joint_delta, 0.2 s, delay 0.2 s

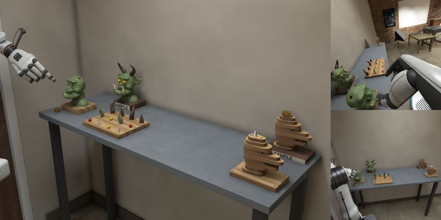R joints -16 -2 110 -89 114 135, 522 -114 1065, 50 -49 -72, -69 -72 1, 45, tips 21 21 177, 22 112 178, 9 62 105, -14 57 94, -30 55 85. Torso joints 384. Base. Camera -921 -1177 1513, 89 30 -35, 31 -95 -1

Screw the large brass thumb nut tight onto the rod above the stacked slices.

R525584402579548393487t500511500i500489500m500500498r500500498l501500498 B500500500
